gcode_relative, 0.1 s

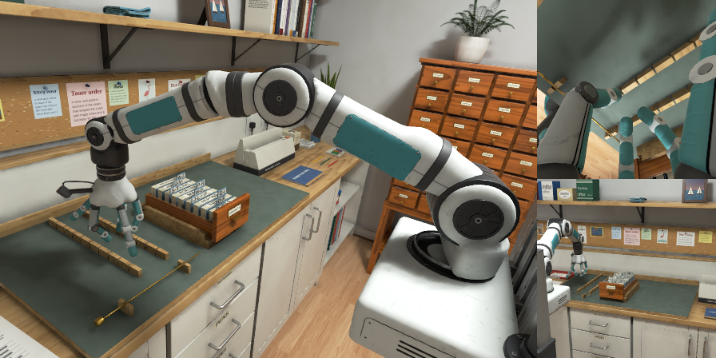R 754 176 933, 0 0 -100, -1 -100 0, 31, tips 0 -23 147, 113 -37 129, 13 19 146, -14 19 146, -106 -34 135. Base. Camera 110 616 1410, 44 -81 -39, -85 -51 10

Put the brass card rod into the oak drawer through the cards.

G91 G1 X-0.4 Y-0.2 Z0.3 A0.0 B0.0 C0.0 S31.4
M100 (base) -16.1 18.1 0.0
